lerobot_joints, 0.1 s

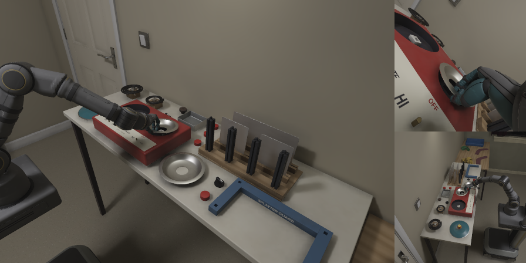R joints 4 30 -32 100 91 47 -108, 570 -156 973, 30 8 -95, 92 24 31, 6, tips 13 26 105, 19 44 104, 4 45 103. Torso joints 537. Base. Camera 48 -835 1543, 63 53 -56, 66 -75 2
{"j1.pos": 4.4, "j2.pos": 30.1, "j3.pos": -31.6, "j4.pos": 100.1, "j5.pos": 91.2, "j6.pos": 47.1, "j7.pos": -107.8, "grip.pos": 8, "thumb_x.pos": 12.7, "thumb_y.pos": 25.7, "thumb_z.pos": 105.5, "index_x.pos": 18.8, "index_y.pos": 44.1, "index_z.pos": 104.4, "middle_x.pos": 4.4, "middle_y.pos": 45.0, "middle_z.pos": 102.8, "t1.pos": 537.0, "forward.pos": 0.0, "left.pos": 0.0, "turn_left.pos": 0.0}

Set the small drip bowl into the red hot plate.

{"j1.pos": 0.9, "j2.pos": 31.8, "j3.pos": -34.9, "j4.pos": 94.6, "j5.pos": 77.6, "j6.pos": 46.7, "j7.pos": -93.0, "grip.pos": 9, "thumb_x.pos": 13.7, "thumb_y.pos": 25.2, "thumb_z.pos": 105.5, "index_x.pos": 19.9, "index_y.pos": 45.2, "index_z.pos": 104.4, "middle_x.pos": 4.4, "middle_y.pos": 46.1, "middle_z.pos": 102.9, "t1.pos": 536.9, "forward.pos": -0.1, "left.pos": 0.1, "turn_left.pos": 0.0}
